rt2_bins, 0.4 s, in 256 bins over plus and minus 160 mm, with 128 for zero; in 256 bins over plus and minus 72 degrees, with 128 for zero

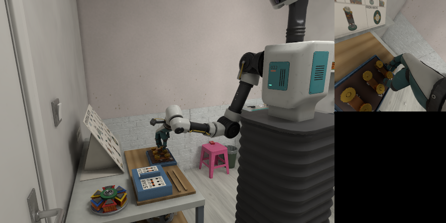R 403 -398 60, 0 0 -100, 5 -100 0, 30, tips 17 25 124, 23 70 125, 6 70 125, -10 41 60, -22 41 55. Base. Camera 832 555 493, -43 -88 -23, -90 44 -3

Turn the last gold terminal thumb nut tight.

0 128 128 128 128 128 162 199 127 131 128 128 124 129 128 124 128 128 128 131 129 127 130 128 128 128
